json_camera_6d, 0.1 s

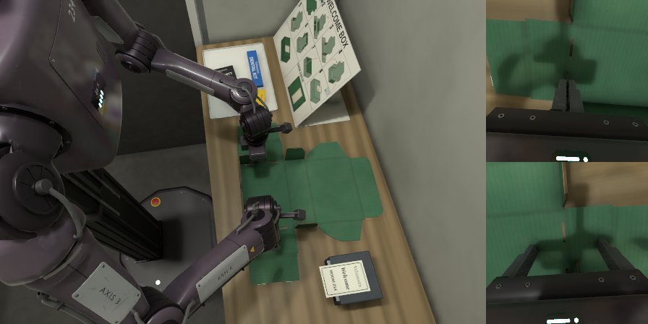R 91 197 964, 23 40 89, 8 90 -42, 100. L 43 -18 1027, 5 42 91, 9 90 -42, 2. Base. Camera 1775, -3 -42 -91
{"right": {"position": [0.091, 0.197, 0.964], "rotation": [0.970, -0.172, -0.175, 0.083, 0.902, -0.424], "gripper": 0.100}, "left": {"position": [0.043, -0.018, 1.027], "rotation": [0.995, -0.103, -0.010, 0.090, 0.901, -0.424], "gripper": 0.002}, "base": [0.000, 0.000, 0.000]}

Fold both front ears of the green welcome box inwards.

{"right": {"position": [0.089, 0.203, 0.975], "rotation": [0.939, -0.221, -0.263, 0.091, 0.899, -0.427], "gripper": 0.100}, "left": {"position": [0.046, -0.014, 1.031], "rotation": [0.994, -0.110, -0.010, 0.095, 0.899, -0.428], "gripper": 0.004}, "base": [0.000, 0.000, 0.000]}
